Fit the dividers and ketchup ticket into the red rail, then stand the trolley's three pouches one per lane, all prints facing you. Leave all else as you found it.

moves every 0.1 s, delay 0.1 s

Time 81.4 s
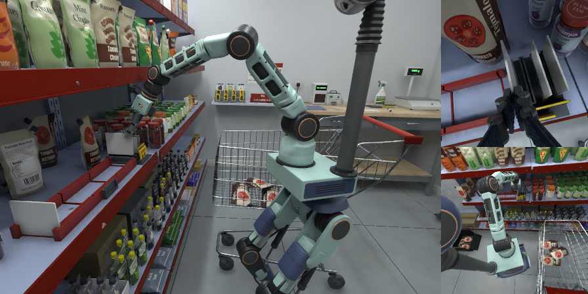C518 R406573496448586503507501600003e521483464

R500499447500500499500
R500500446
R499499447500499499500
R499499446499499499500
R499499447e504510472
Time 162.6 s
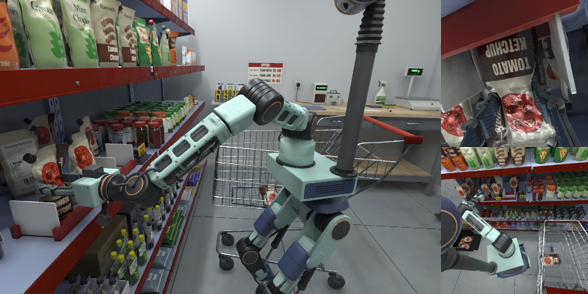C518 R393578398406511532468499405056e526523408

hold
hold
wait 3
R500498500500500500540
R500497500500500500540
R500498500500500500540
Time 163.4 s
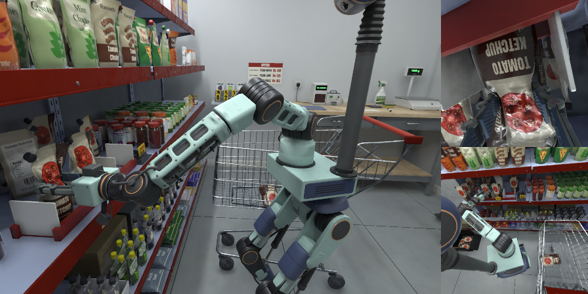C518 R393577398406512532468499405066e526522409

hold
hold
hold
hold
hold
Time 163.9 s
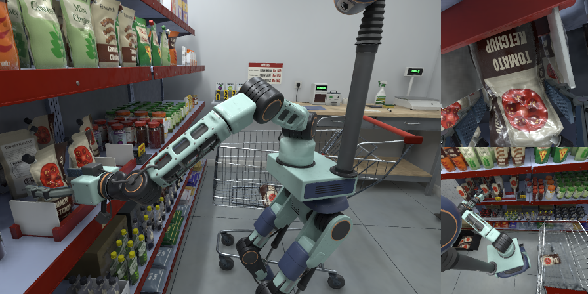C518 R393577398406512532468499405100e526522409

hold
hold
R500501500
R500501499
hold
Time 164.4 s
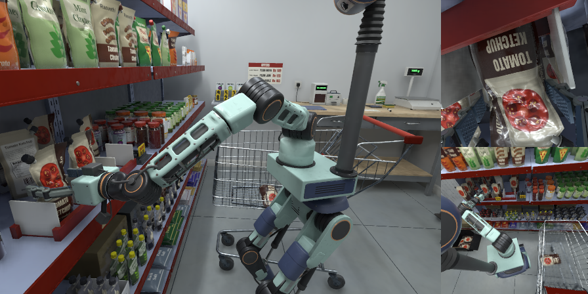C518 R393577398406512532468499405100e526522409

hold
hold
R500500500500500500538
hold
hold
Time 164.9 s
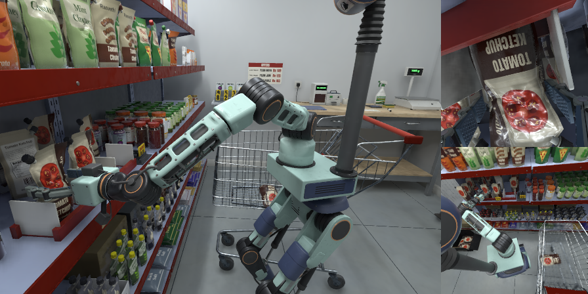C518 R393577397406512532468499405107e526522409

hold
hold
hold
hold
hold
R512499497
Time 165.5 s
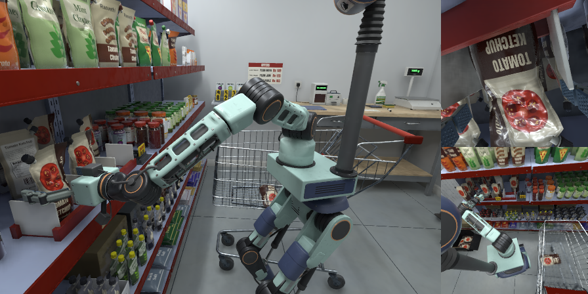C518 R393577398406512532468499405138e526522409

R524498493
R533494489
R537493489
R539488488
R538484492499502499500
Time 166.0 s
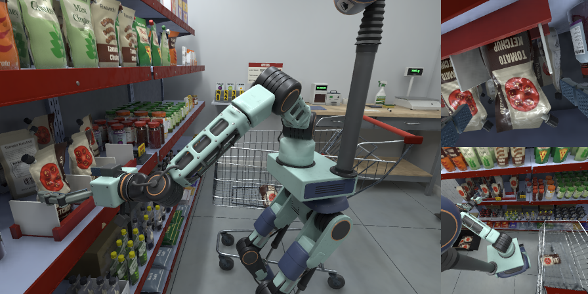C518 R410573392406511531468499405138e539513406

R531486512496508499500
R522491535492514499500
R512497553489519498500
R505501564488522497500
R503504569488523498500
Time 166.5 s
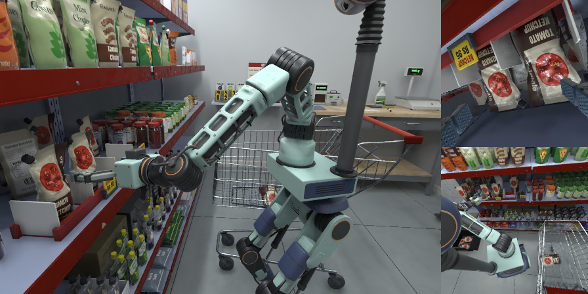C518 R422569411417520552445487418138e541503411

R504504568487523498500
R508503566487523499500
R511503566487523500500
R514504565487524500500
R518504564487524500500
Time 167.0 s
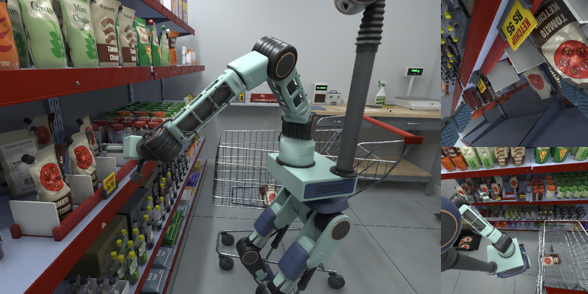C518 R427571448446537575416471454138e533495423

R521505562488524501500
R524504562488525503500
R526504560487526503500
R529505559487526504500
R531505557488526505500
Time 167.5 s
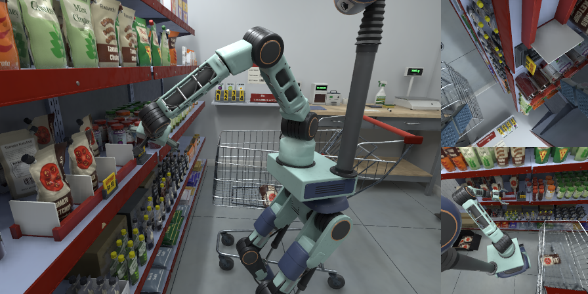C518 R441574481481554582409460505138e529488437

R534505556489526505500
R537505554489527505500
R538506552489528506500
R539506551489528507500
R541506550490529508500
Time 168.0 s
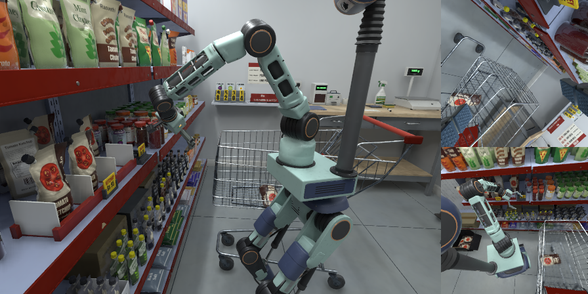C518 R462577511513571570431456558138e528481453

R544507548491530509500
R545507546491530509500
R546507545491530510500
R546507544492531510500
R548508542494531510500e505494525
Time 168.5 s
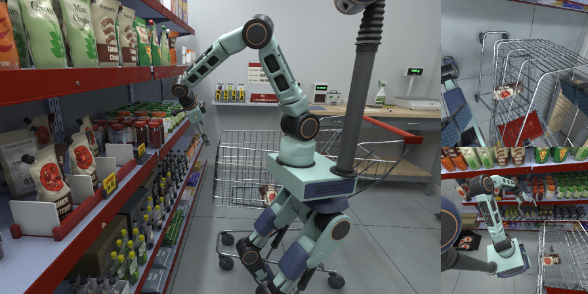C518 R488581536532585543484461590138e531475469

R549509541495532511500e506495525
R549508539495532511500e507495527
R551508539496532511500
R552510538497531511500
R552510536498531511500
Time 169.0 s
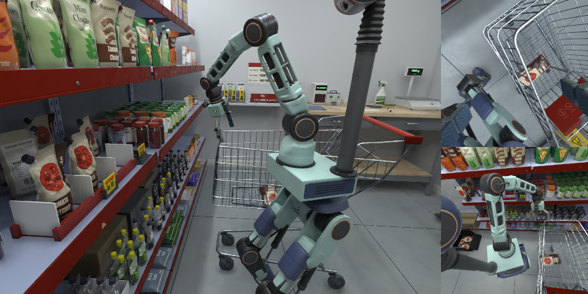C518 R516586558530594515547472583138e535473484

R553509534499531510500
R554509533500531510500
R555511531500531509500
R556511529501531509500
R558511527502530509500
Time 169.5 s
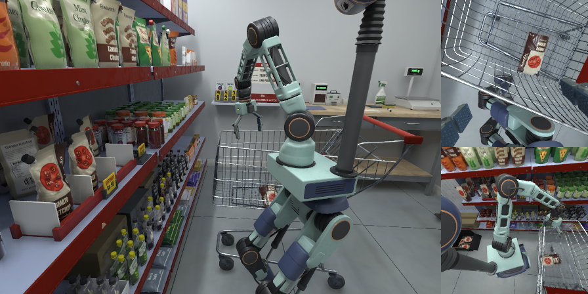C518 R546592575515599500590486541138e539474501

R559511525502530508500
R558514522502529507500
R556519519503527506500
R545533515503521505500
R531549510502515503500
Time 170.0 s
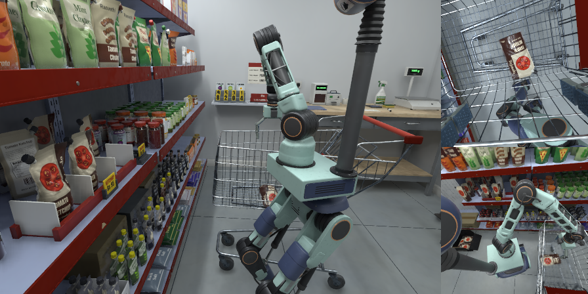C518 R577603586501600500600499490138e547480522

R515560506e498529541
R504564502501502499500
R499565500
R499564499
R499563500
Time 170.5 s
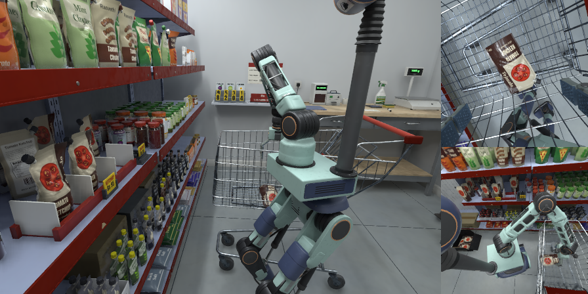C518 R581638587500600500598500483138e549498544

R498561500
R498555500
R498545500
R498533500
R499522501
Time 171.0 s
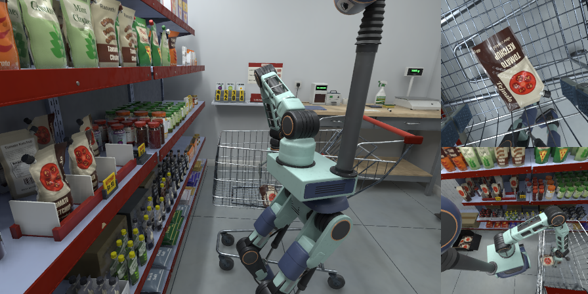C518 R581665587500600500599500483138e555516557

R500511501
Re498503501
hold
hold
R498512499498494500500
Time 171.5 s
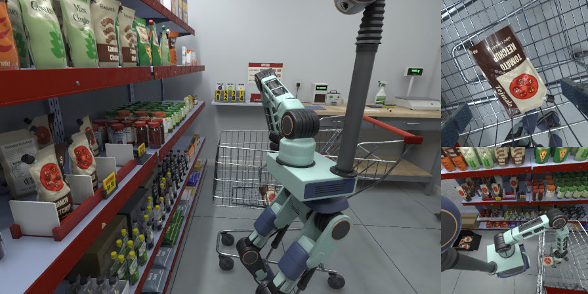C518 R581668587500600500599500483138e555518559

R497525499497489500500
R497535499496487500500
R498539499496487500500
R498541498497490500500
R499539498499494500500
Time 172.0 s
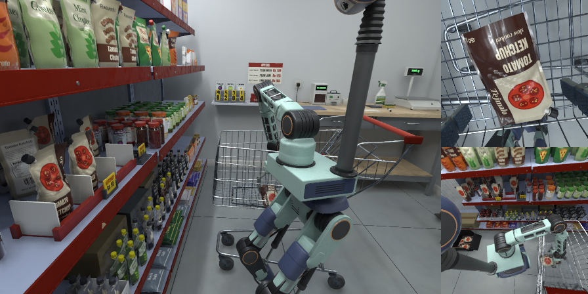C518 R580687586500600493600500505138e555536564

R500532498
R500523499
R500512500
hold
hold
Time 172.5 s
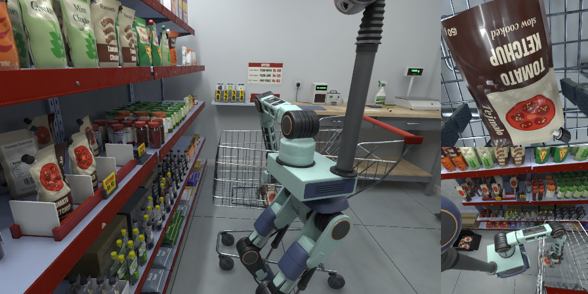C518 R580697585501600493600500507138e557545566

hold
R499497500500500500460
R499494500500500500460
R500493500500500500460
R501494500500500500460
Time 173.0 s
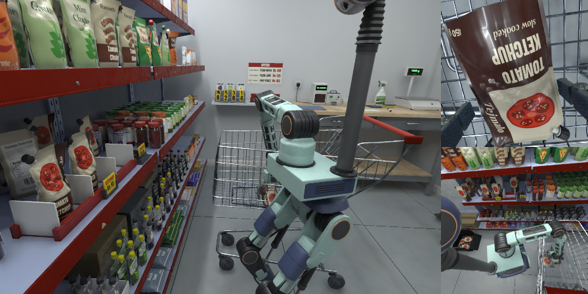C518 R579695586501600493600500507119e557543566

R500496500500500500460
R499498501500500500490
R500499501500500500490
R500500500500500500490
R500500500500500500490
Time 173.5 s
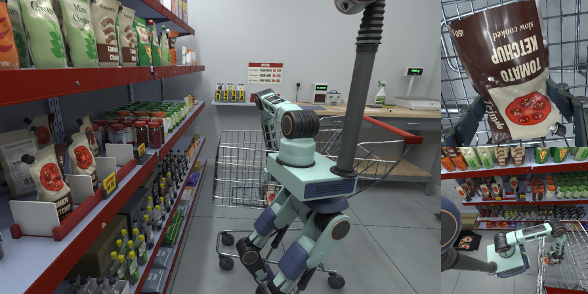C518 R580694586501600494600500507091e557542566

R500500500500500500490
R499501500500500500490
R499501500500500500490
R499501500500500500490
R500501500500500500490
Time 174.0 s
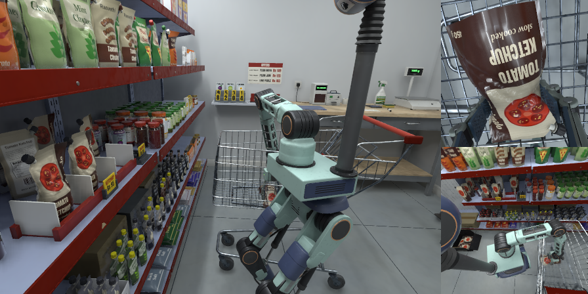C518 R579694586501600494600500507074e557542566

R501501500500500500490
R501501500500500500490
R501501500500500500490
R501501500500500499490
R501502500499500499490
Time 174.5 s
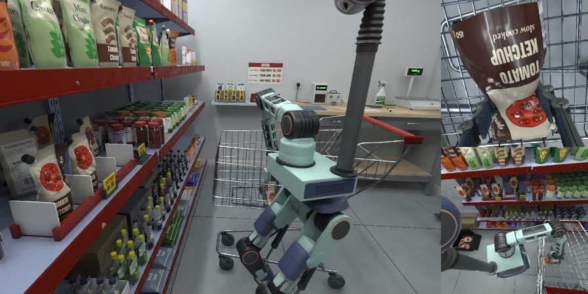C518 R579694586500600494600501507061e557541566

hold
R502502499
hold
R502502499500500499493
R502502499500500499504
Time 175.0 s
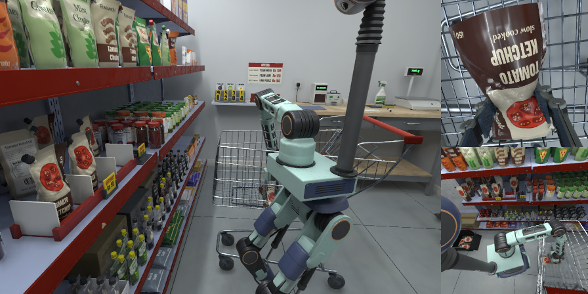C518 R579694586500600493600501507057e557542566

hold
hold
R501502499
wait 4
R501492500
R501481500500500500500
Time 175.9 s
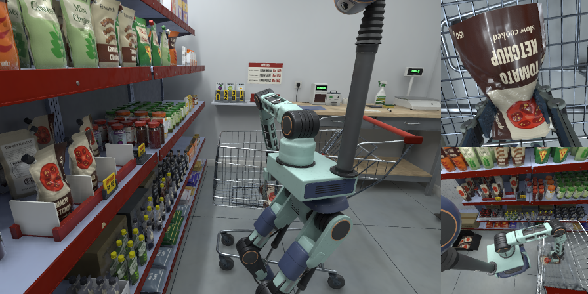C518 R579692586500600493600500507057e557540565

R501469502
R500461503
R499453503e487465487
R500449503
R500443504
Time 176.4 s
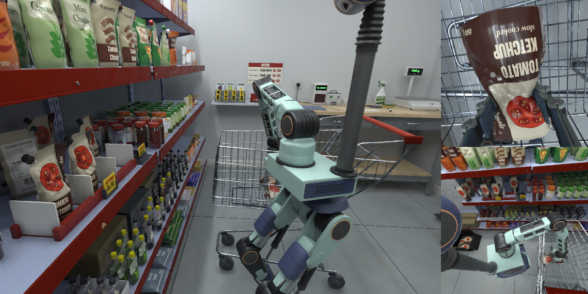C518 R579671587500600493600500507057e552523560

R500438504
R499434504
R499433504
R500431505
R500432504
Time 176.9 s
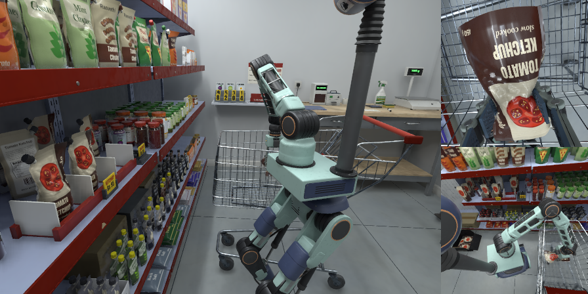C518 R579635590500600493600500507057e547499544

R500432504e496469469
R500431505
R499432505
R497434503499498499500
R489439494496491493500
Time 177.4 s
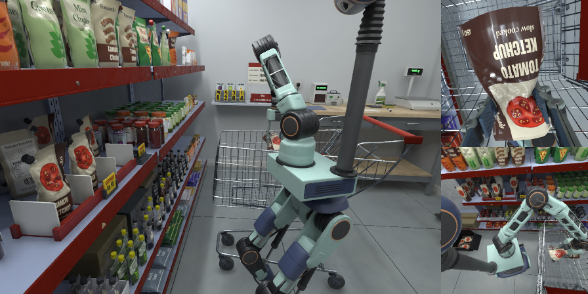C518 R579598592501600493600499508057e547483527

R479446484494483486500
R470460477492477480500
R466471473491474478500e466500466
R465477472491473477500e467502464
R465478471492472477500
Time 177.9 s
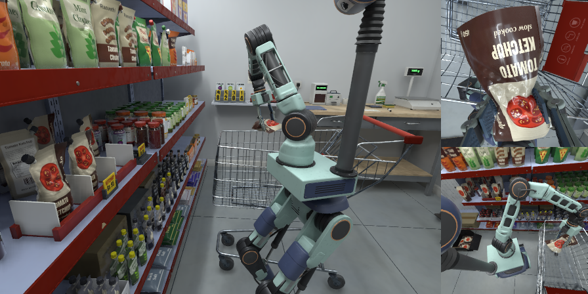C518 R561575578544589488578468554057e534478507

R465479470494471478500
R464479470495471479500
R464480471496470480500
R464481471497470480500
R463481471498470481500
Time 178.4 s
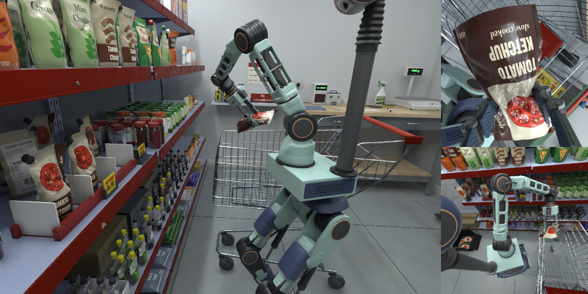C518 R543565564573567514526454585057e527477484

R461482471499469482500
R462484470500469483500
R462484470501469484500e510499463
R460485470502468484500e512498466
R459487469502468485500e515497472
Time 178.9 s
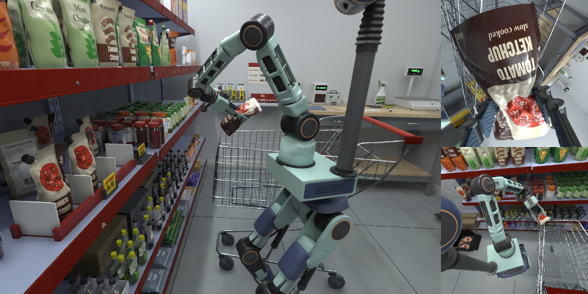C518 R520556547569542559458457580057e531476464

R458488468503467486500
R457489467503467487500
R456490467503467488500
R456492467504466489500
R455493466504466490500
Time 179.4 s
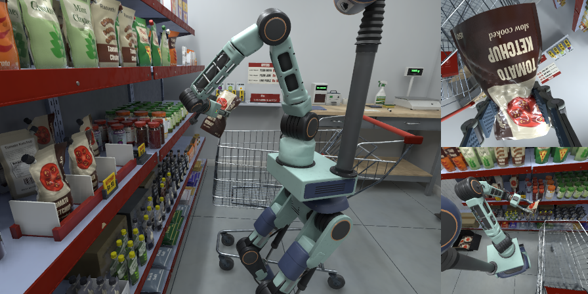C518 R494551528521524595408472527057e542473453

R453495464504466491500
R452497464504465491500
R451498462505464492500
R451499461504465493500
R449501459504465493500
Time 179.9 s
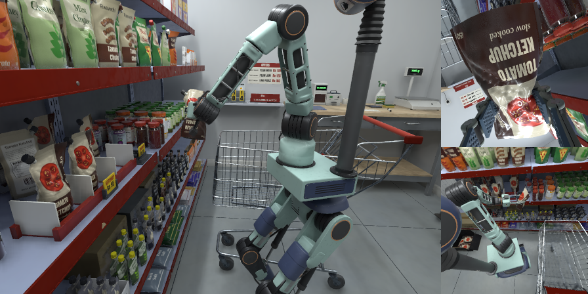C518 R469550509466518592406487468057e550470452

R448503459504464494500
R448505458504464495500
R449507458504466496500
R451509459503468496500
R455509463502471497500e490504498
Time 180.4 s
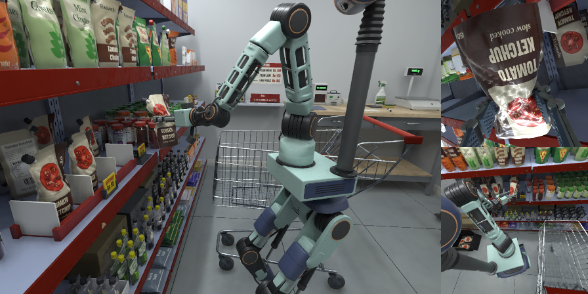C518 R438554484416518551448501414056e550470453

R461509469502475498500
R467508475502479498500
R473506480501483498500
R481503486500488499500
R486501491500492500500
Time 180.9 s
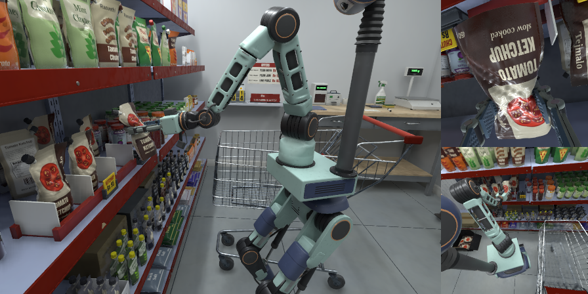C518 R423559472405521523478504403056e543473453

R492500497500496500500
R498499500
hold
hold
hold
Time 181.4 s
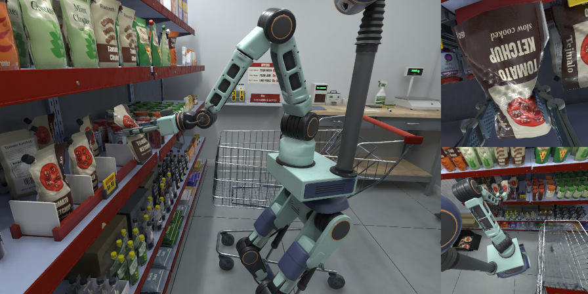C518 R421559471404521519481504402056e541473453

hold
R500498501
R500497501
hold
R500498501
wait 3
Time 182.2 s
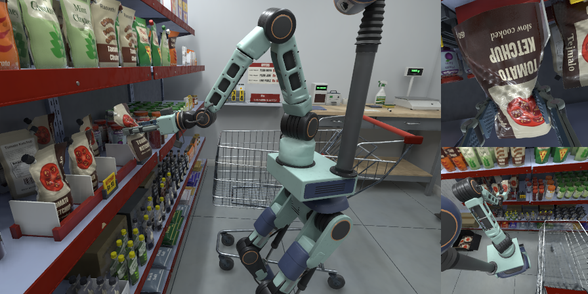C518 R421558472404521519481504402056e542473453

R489501499501500506500
R477503499501500512500
R467506498501500516500
R463505498501500519500
R463507497501500518500
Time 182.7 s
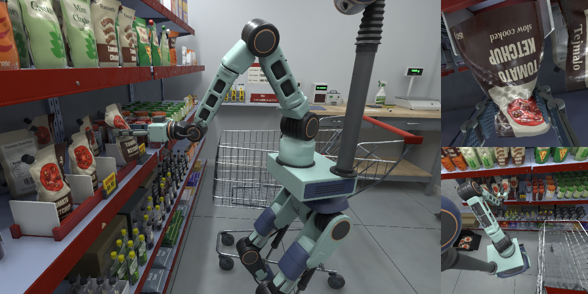C518 R408561471402499520480502402056e524488444

R465510498501500516500
R474511499501500511500
R484510501500500505500
R493505500
hold
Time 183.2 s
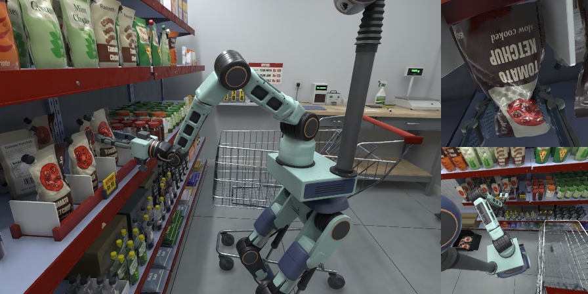C518 R396567471404482520480499402056e509505439

hold
hold
hold
hold
hold
hold
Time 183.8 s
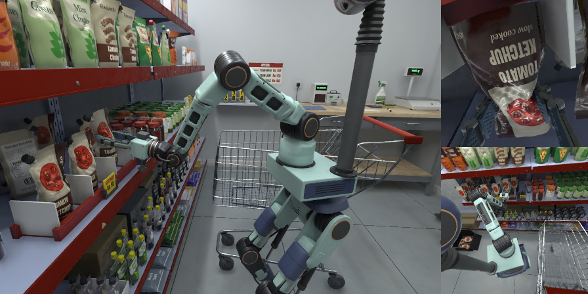C518 R396567471403483520480499402056e509505439

R501499500500500501500
hold
hold
hold
R500500500
R500502500
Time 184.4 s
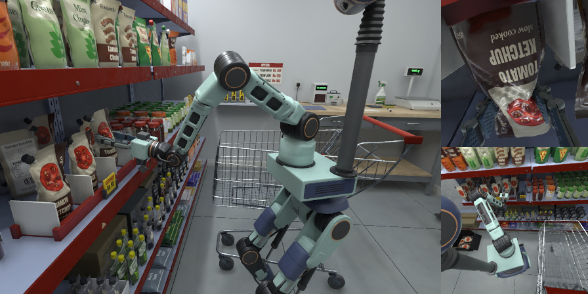C518 R396567471404482520480499402056e509506439

R500504500
R500504500
R500504500
R500504500
R500504500
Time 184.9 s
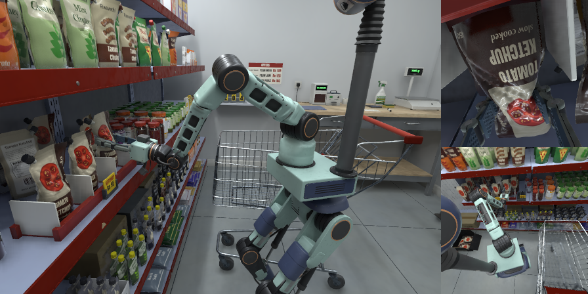C518 R396570471404482520480499402056e508508439

R500504500
R501504500
R501504500
R500504500
R500504500
